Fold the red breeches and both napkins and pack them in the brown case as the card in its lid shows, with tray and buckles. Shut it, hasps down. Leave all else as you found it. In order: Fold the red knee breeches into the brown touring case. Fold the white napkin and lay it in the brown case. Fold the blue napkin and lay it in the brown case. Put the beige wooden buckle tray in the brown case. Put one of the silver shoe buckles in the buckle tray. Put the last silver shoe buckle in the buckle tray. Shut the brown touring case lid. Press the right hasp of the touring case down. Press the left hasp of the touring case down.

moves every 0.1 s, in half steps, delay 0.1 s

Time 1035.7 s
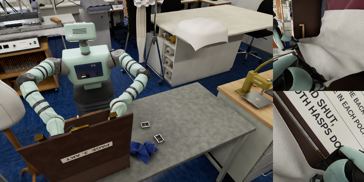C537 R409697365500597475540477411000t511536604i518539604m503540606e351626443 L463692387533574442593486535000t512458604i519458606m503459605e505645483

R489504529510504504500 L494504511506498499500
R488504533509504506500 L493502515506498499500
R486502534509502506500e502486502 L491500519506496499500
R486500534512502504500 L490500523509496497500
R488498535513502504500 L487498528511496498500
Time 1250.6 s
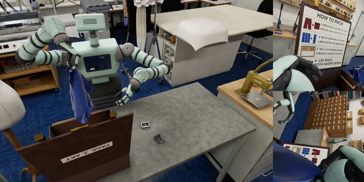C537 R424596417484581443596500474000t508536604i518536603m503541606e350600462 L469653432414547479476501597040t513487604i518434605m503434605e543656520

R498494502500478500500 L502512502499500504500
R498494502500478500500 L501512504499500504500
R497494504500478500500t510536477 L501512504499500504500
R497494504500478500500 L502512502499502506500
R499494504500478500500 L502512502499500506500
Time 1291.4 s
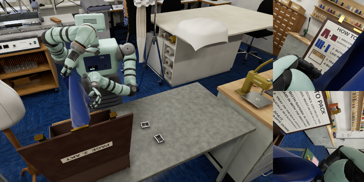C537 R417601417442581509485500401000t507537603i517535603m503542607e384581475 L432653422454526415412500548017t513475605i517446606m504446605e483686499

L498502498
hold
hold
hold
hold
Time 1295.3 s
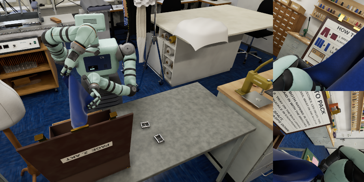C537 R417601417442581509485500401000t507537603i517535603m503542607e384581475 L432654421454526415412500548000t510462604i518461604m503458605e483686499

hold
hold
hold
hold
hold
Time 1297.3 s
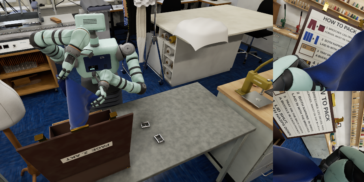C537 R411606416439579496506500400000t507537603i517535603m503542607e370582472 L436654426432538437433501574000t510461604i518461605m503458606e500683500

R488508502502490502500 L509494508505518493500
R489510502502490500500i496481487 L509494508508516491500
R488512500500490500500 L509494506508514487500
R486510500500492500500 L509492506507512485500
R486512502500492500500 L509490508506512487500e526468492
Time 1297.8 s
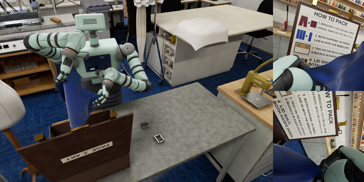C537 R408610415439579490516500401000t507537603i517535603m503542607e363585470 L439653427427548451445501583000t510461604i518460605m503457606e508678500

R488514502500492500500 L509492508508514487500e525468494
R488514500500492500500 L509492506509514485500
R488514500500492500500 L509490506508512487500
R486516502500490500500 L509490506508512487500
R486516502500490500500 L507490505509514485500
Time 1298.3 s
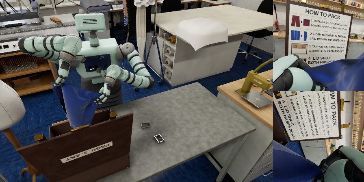C537 R404614414440579485524500403000t507537603i517535603m503542607e356588468 L441652429429560464455501590000t510461604i518460605m503457606e514670498

R486516502500492500500 L505490507509512485500
R488516502500494498500 L505490507507508485500
R488518500502494498500 L505490507507504483500
R488518500502494498500 L503488507507500481500
R486518500501496496500e479524490 L503486505507500481500
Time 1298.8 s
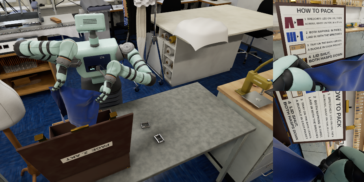C537 R401620414442579481531501405000t507537603i517534603m503542607e349592467 L443650431436573474463500593000t510461604i518460605m503457606e516661495

R486520502501496496500 L503486505507500481500
R486520502500496498500 L503486507507500481500
R488520502500496498500 L501486506507500481500
R489522502503494496500 L501486506509500481500
R489522502503494496500 L501486506509500481500
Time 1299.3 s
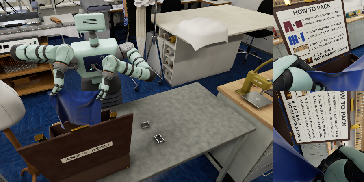C537 R397626413445581480535500406000t507537603i517534602m503542607e343597466 L444648431450584480463500593000t510461604i518460605m503457606e515650491

R490522500501496496500 L499488504507500481500
R490524500501498496500 L497488504507500481500
R489522502503500494500 L495488503507500481500
R491522503503500492500 L495488505507500481500
R491524503503500492500 L495490505507500481500
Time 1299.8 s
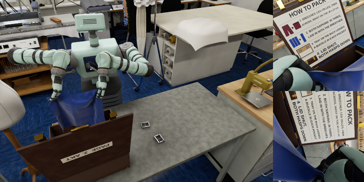C537 R394634413449584480537500407000t507537603i517534602m503542607e337601466 L444646432467593487463500593000t510460604i518460605m503457606e511639488

R491526503503500492500 L495490503507500481500
R491524503503500492500 L495488503507500483500
R493522503503500494500 L495490503507500485500
R495518503501500494500 L497492504505500485500
R498514502501500496500 L497492504504500488500
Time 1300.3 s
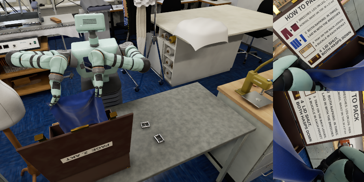C537 R392642413455587482537500407000t507537603i517534602m503542607e333605466 L443644432483598493463500593000t510460604i518461605m503457606e505629486

R500508502 L497494504503500492500
R499502504 Lt509464477
R501498504
hold
hold
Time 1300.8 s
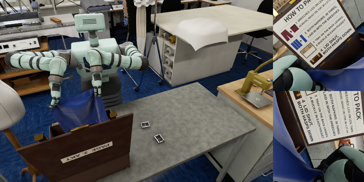C537 R391644413456588483537500407000t507537603i517534602m503542607e332606466 L442644432488599495463500593000t509461604i518461605m503456606e503626486

hold
hold
R502496502
R504496503 L503498505
hold
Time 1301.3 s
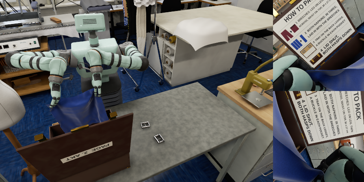C537 R392644412456588483537500407000t507537603i517534602m503542607e332606466 L442644432487599495463500593000t509461604i518461605m503456606e503626486

L501496504
hold
hold
hold
hold
hold
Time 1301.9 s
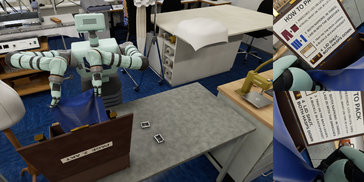C537 R392644412456588483537500407000t507537603i517534602m503542607e332606466 L442644433487599495463500593000t509461604i518461605m503456606e503626486

hold
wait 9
R502496502500500498500
R500496502 L503498505500500498500
R496496501501500496500 L505498505501500496500
R494496501501500494500 L506496503501500496500
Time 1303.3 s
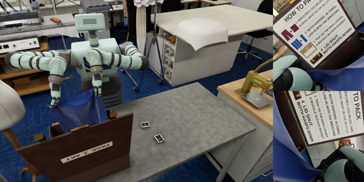C537 R392644412457589483537500407000t507537603i517534602m503542607e332607466 L443644433488599495463500593000t509460604i518461605m503456606e503626486

R494496499 L504496503501500496500
R494496499501498496500 L503496505503500496500
R496496501503498496500 L505496505
R498496502503500496500 L505496505500500498500
R500498502
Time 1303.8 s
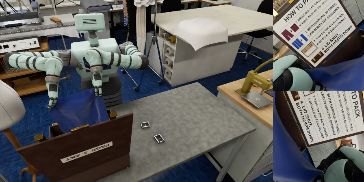C537 R390644411461591484538500407000t507537603i517534602m503542607e329607467 L444644433491600497463500593000t509460604i518461605m503456606e503625486

hold
hold
hold
hold
hold
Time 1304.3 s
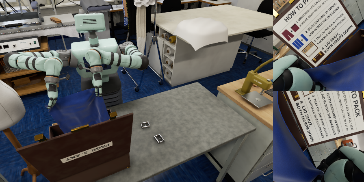C537 R389644411461591485537500407000t507537603i517534602m503542607e328608467 L444644433492600497463500593000t509460604i518461605m503456606e503624486

hold
hold
hold
L502498502
R502494502498500502500 L502500502
R502494502497500506500 L501504504500500498500
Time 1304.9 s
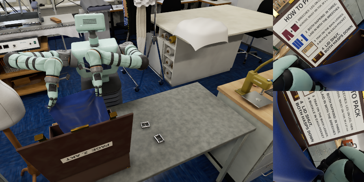C537 R389644411461591484537500407000t507537603i517534602m503542607e328608467 L444644433492600497463500593000t509460604i518461605m503456606e503624486

R501494504497500508500 L501506504
R501494504497500508500 L502506502
R502494502497500508500 L502506502500500498500e498514498
R502494502497500508500 L501506504e498514498
R502494502497500508500 L501506504e498510498
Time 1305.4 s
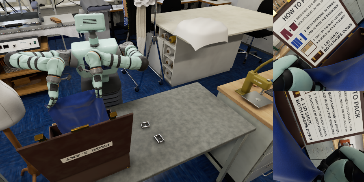C537 R389643411455587482537500407000t507537603i517534602m503542607e330607467 L444646433494600497463500593000t509460604i518461605m503456606e503626486

R501494504497500508500 L504504503500500498500e496510497
R501494504497500508500 L504504503e496510497
R502494502497500506500 L501504504e500506500
R502496502497500508500 L501506504502500498500
R501496504 L502504502
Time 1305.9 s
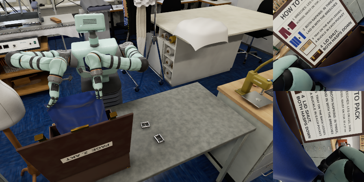C537 R389642411449584479537500407000t507537603i517534602m503542607e332606466 L444648433495600497463500593000t509460604i518461605m503456606e503628486

R501496504497500504500 L502502502
L501500504
R502496502500500502500
hold
hold
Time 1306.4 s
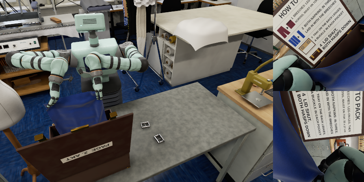C537 R389642411447582478537500407000t507537603i517534602m503542607e333606466 L444650433495600498463500593000t509460604i518461605m503456606e503628486

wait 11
R501498504 L501502504
R501502506 L501506506
R500508510 L501510508
R500512512 L500516510
R502514512 L500520512
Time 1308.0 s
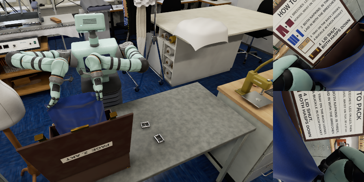C537 R389644412447582478537500407000t507537603i517534602m503542607e332606466 L444652434495600498463500593000t509460604i518461605m503456606e503629486

R502516514 L500522514
R501518516 L500524514
R500518514500502498500 L500524514
R500518514 L500524514
R500518514502500500500 L500524514e504526501
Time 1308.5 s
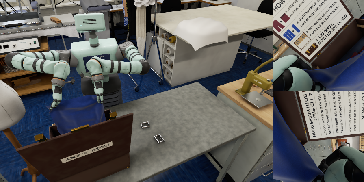C537 R389650415448582479537499407000t507537603i517534602m503542607e331607466 L443659437495600498463500593000t509460604i518461605m503456606e505632486

R500518514 L500524514
R500516514 L500524514
R502514512 L500522512
R502512511 L500518510
R500510510 L501512508
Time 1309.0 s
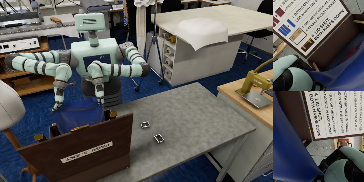C537 R388655418447582479537500407000t507537603i517534602m503542607e331609466 L443667440495600498463500593000t509460604i518461605m503456606e506637486

R501506508 L501508508
hold
hold
hold
hold
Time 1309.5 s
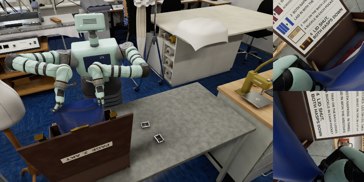C537 R388657419447583479537500407000t507537603i517534602m503542607e330610465 L443669441495600498463500593000t509460604i518461605m503456606e506639486

hold
hold
L502496502498500500500
hold
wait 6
R502498500498500498500 L502500500
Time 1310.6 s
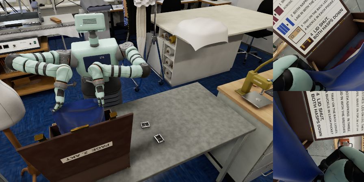C537 R388657419447583480537500407000t507537603i517534602m503542607e330610465 L443668440495600498463501593000t509460604i518461605m503456606e506639486

R505502495 L503502496498500500500
R506504489496498499500 L505504493496498499500
R509506485494496499500 L508506489496498497500
R509508481494496497500 L509508485494500497500
R512510480494496497500 L509510483494500497500
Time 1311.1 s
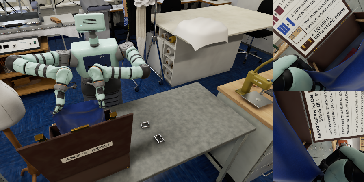C537 R390659415449583476538497408000t507537603i517534602m503542607e331611464 L444670438497600495462503593000t509460604i518461605m503456606e506640486

R512508478494496497500 L509510481494500497500e498528502
R512508478494496497500 L510510479494500499500
R512510478494496499500 L512510478494500499500
R512510478494496499500 L512510480494500497500
R512512480494496497500 L511512482494500497500
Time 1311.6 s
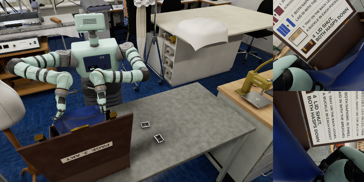C537 R393662408452583471541492409000t507537603i517534602m503542607e333615462 L446674431498600490462508592000t509460604i518461605m503456606e506646487

R510512479494496497500 L509514481492500499500
R509514481496496497500 L509516483492500499500
R509516481496496497500 L509518483494498497500
R509518481494496497500 L509518483494498497500
R509518483494496497500 L509518485494500499500
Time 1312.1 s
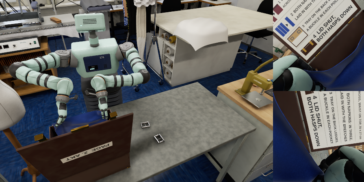C537 R395667401455583467544488411000t507537603i517534602m503542607e334620460 L449679425501599485462514591000t509460604i518461605m503456606e506650487

R509520485496498497500 L509520485494500499500
R509520485496498497500 L509520485496500497500
R507520485496498497500 L509520485496500497500
R506520487496498497500 L509520485
R508522487 L508522487498500498500
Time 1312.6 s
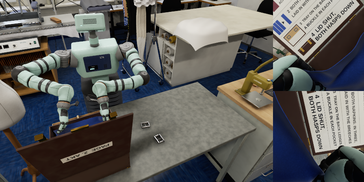C537 R397674396458583463545484412000t507537603i517534602m503542607e336625458 L451686420503598481462518591000t509460604i518461604m503456606e505654488

R508522489498498498500 L508522487498500498500
R506522489 L506522487496500497500
R506522491498498498500 L506522489
R505522493500500498500 L506524489502500500500
R505524497504502501500 L506524489506500501500
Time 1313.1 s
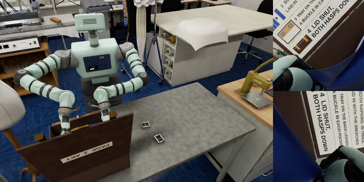C537 R399681392460583462546483413000t507538603i517534602m503542607e338629457 L453693415505598480463520591000t509460604i518461604m503456606e504657488

R503522496506504501500 L506522491506500501500
R502518498504504501500 L505518495506500501500
R502512500504502501500e511502496 L505512497506500501500
R504506501 L504508499
R502500502
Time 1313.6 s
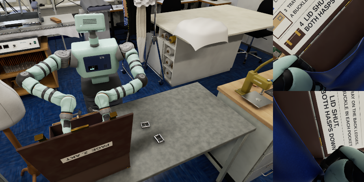C537 R399687391458585467544487411000t507538603i517534602m503542607e341632455 L454699413504599486462514592000t509460604i518461605m503456606e502659488

hold
hold
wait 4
R502496502
R502498502502502500500 L499498504502500500500
R501498504 L499498504504500501500
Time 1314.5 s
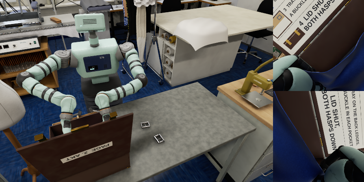C537 R399687391458585468544488411000t507538603i517534602m503542607e341632455 L454699413504599486462514592000t509460604i518461605m503456606e502659488

R501498506504504503500 L499498504506502501500
R498500510505506505500 L499500506508502503500
R498500512507506507500 L499500508510500504500
R498502514509506508500 L498500512512500502500
R498502514511508508500 L498500512514500502500
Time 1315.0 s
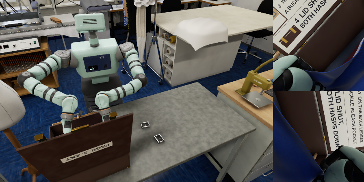C537 R399688393453585474540494408000t507538603i517534602m503542607e343632454 L453700414501600494463506593000t509460604i518461605m503456606e501659488

R498500514511508510500t511534478 L496500513513500504500
R497498516511508510500 L495500515513502504500
R497500518511508508500 L495500515515502505500
R495500519509508506500 L495498517515500505500
R493498519509508506500 L495496519513500504500
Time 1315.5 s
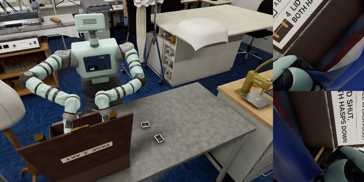C537 R397690397445583487533507406000t507538603i517534602m503543607e347631453 L452701418497600508464492593000t509460604i518460605m503456606e500658487

R492496521511510508500 L492496521513500504500
R494496523511510508500 L492498523515500505500
R496498524511508508500 L494498523515500505500
R494500521511508508500 L494498523514498502500
R492500523509508506500 L492500525514498502500
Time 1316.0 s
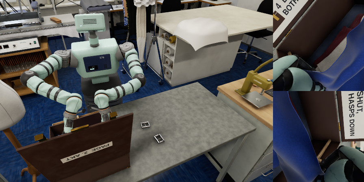C537 R395690403439579499524518405000t507538603i517534602m502543607e349629453 L449701423493597521464478591000t509460604i518461605m503456606e499658487

R492500525510508504500 L492500525513500504500
R491502527510508504500 L492502525512500504500
R491504527510508504500 L492504525512500504500
R492506525510508504500 L492504525512500504500
R492508523509508506500 L492506525512500504500
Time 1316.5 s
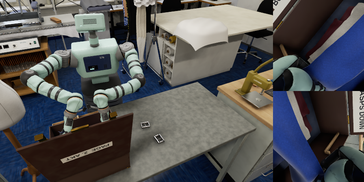C537 R392692410437577511516527405000t506538603i517534602m502543608e350628453 L447703430490594533465466587000t509460604i518461605m503456606e499658487

R492508521509508506500 L494508523512500502500
R495508519510506504500 L494508521512500502500
R495512515510506502500 L495510519512500504500
R496516513508506501500 L495514517512498504500
R496518513508506501500 L495516517512498502500
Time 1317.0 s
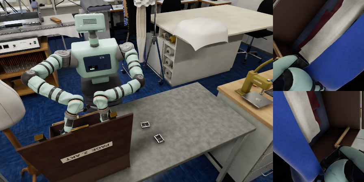C537 R390695414435573522509536407000t506538603i517534602m502543608e351628453 L445706436487590542466456583000t509460604i518461605m503456607e498659487

R498520514508506501500 L495518515512500502500
R498522512508506503500 L498520514510500504500
R499520508508506503500 L498520512508500503500
R499516506506504501500t511533479 L498516510508500501500
R499512506 L499510508506500501500
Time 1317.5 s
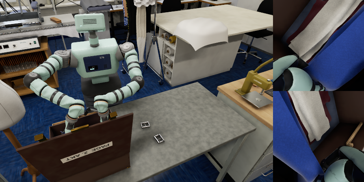C537 R389702417435570530504543410000t506539603i517534602m502543608e353632452 L443712439484585551466447578000t509460604i518460605m503456607e496662488

R499508504502502500500 L499506506
hold
hold
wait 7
R502500500
R502502498 L502500502502500500500
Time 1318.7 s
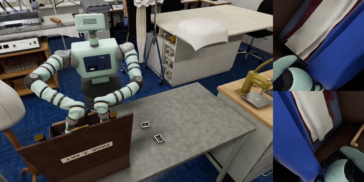C537 R389704417436569532503544410000t506539603i517534602m502543608e353633452 L443714440484584552467445577000t509460604i518460605m503456607e496663488

R502506498500500498500 L502502502
R503510496 L502502502
R503514492501500496500 L502504502
R504516490503500496500 L502504502502498500500
R504514490503500496500 L502504502
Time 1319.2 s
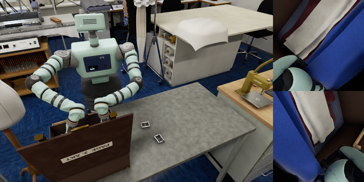C537 R390707415437570533504544411000t506539603i517534602m502543608e354636452 L443715440484583553467445576000t509460604i518460605m503456607e495664488

R506514491 L502504500502500500500
R506514491501500496500 L502504500502500502500
R506512489501500496500 L502504500
R504512488501500496500 L502502500
R504512488501500496500 L502502498
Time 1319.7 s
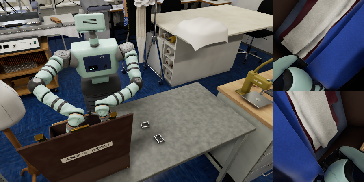C537 R391712412439572534505546411000t506539603i517534602m502543608e356640451 L443717439482582555467443575000t509460604i518460605m503456607e494665488

R506512489501500496500 L503502496
R506512487501500496500 L503502496
R506510487501500496500 L505502497
R506510487501500494500 L505502495
R508508489 L505500495
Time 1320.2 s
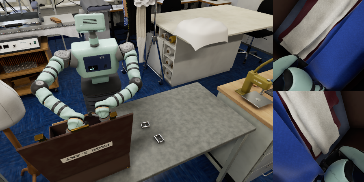C537 R392716408442573535506547412000t506539603i517534602m502543608e359644451 L444718437482582555467443575000t509460604i518460605m503456607e493665488

R506506491500500498500 L505498495
R503504492500500498500 L503498496
R503502494500500498500 L502498498i496524485
R502498498500500498500
hold
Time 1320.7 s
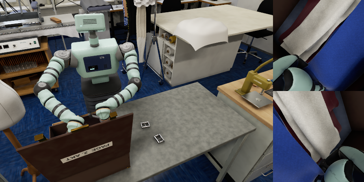C537 R394719404444575536508548413000t506539603i517534602m502543608e361647451 L445719435483582555467443575000t509460604i518460605m503456607e492665488

hold
hold
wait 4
R499498504496498497500 L499498504498500498500
R501500504493496495500 L499500504496500497500
R501502504489494490500 L500500502495500495500
